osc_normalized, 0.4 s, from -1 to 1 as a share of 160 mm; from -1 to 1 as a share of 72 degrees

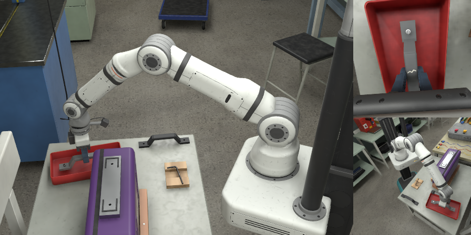R 711 84 769, 0 1 -100, -60 80 1, 23. Base. Camera -68 1035 1793, 32 -74 -59, -92 -39 -2

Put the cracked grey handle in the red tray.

[-0.001, 0.002, -0.020, -0.003, 0.001, -0.003, 0.75, 0.000, 0.000, 0.000]
